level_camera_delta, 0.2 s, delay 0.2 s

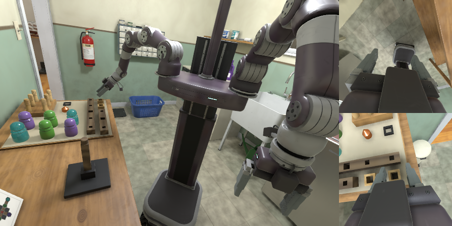R -448 462 1077, -64 72 -27, -40 -1 92, 55. L 266 312 238, 0 100 0, -93 0 36, 94. Base. Camera 1351, 7 45 89, 99 -15 0

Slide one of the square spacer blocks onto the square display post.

R501504498500500500500 L500500500500500500500
